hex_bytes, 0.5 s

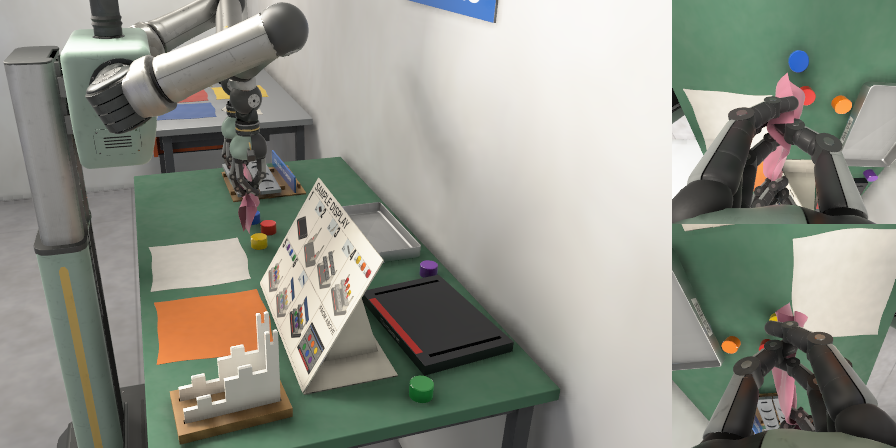R -213 607 1495, 0 100 0, -96 0 -27, 0, tips 0 7 140, 23 -11 141, 0 20 149, -23 -10 141. L -257 603 1644, 1 100 0, 96 -1 27, 0, tips 0 -3 140, 23 6 142, 0 -17 149, -23 4 143. Base. Camera 1617, 0 43 90, 100 -1 0

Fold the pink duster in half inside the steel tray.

80B7FE801800800800FFF8008008008008008008008008008008008007FE8037FF800800800FFF8008008008008008008008008008008008008057FB7FE
